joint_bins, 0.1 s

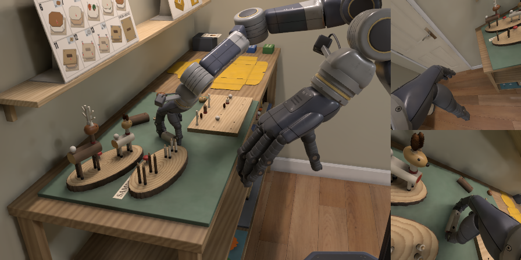R joints 11 76 -101 62 45 -83 107, 614 -115 29, 1 -1 -100, 69 -73 1, 58, tips 15 7 125, 24 80 126, 6 80 125, -10 40 66, -21 39 60. L joints 85 57 -47 123 60 -106 19, 374 381 233, 0 0 -100, -99 -17 0, 96, tips 15 12 123, 21 -106 124, 4 -106 125, -13 -107 122, -28 -104 102. Torso joints 561. Base. Camera 475 897 565, 5 -89 -45, -100 -4 -3

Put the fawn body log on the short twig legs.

128 128 128 128 128 128 128 108 128 132 127 128 126 128 128 126 127 128 128 127 128 128 127 128 128 128 128 128 128 128 255 128 128 128 128 128 128 128 128 128 128 128 128 128 128 128 128 128 128 128
